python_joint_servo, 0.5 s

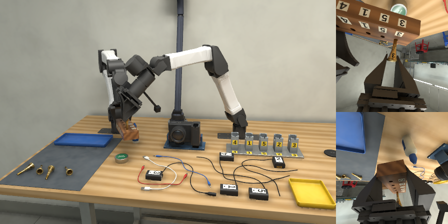R joints 30 -38 135 58 91 0, 210 -216 102, 37 20 -91, -49 87 -1, 60. L joints 59 25 73 35 93 -1, 339 -155 174, 42 -62 -67, 85 53 4, 23. Camera 1336 210 541, -93 -18 -31, -18 98 -3
right.servo_j([0.522, -0.661, 2.349, 1.017, 1.580, 0.001])
right.gripper.move(0.060)
left.servo_j([1.036, 0.434, 1.266, 0.604, 1.615, -0.009])
left.gripper.move(0.023)

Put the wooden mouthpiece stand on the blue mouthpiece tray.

right.servo_j([0.522, -0.661, 2.349, 1.018, 1.580, 0.001])
right.gripper.move(0.050)
left.servo_j([1.039, 0.393, 1.391, 0.481, 1.626, -0.007])
left.gripper.move(0.013)
